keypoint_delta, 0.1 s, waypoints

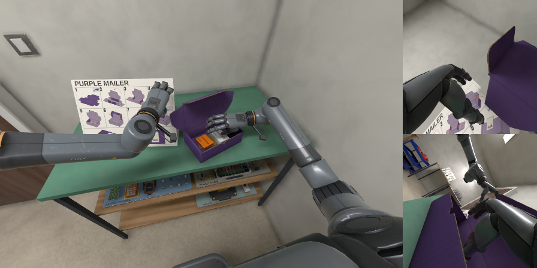R 70 459 479, -69 70 20, -72 -60 -36, 83, tips 17 -2 123, 28 97 125, 6 98 125, -17 98 121. L -139 319 491, -8 60 79, -25 76 -60, 86, tips 17 4 124, 28 -97 125, 6 -98 124, -17 -98 121. Base. Head -15 45. Camera 538, 0 71 71, 100 0 0

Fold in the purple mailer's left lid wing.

R501507502504506499492494493t506490499i500500500m500500500r500500500 L500501502502497501498504497t500500500i500499500m500500500r500501499 B500500499 E501500
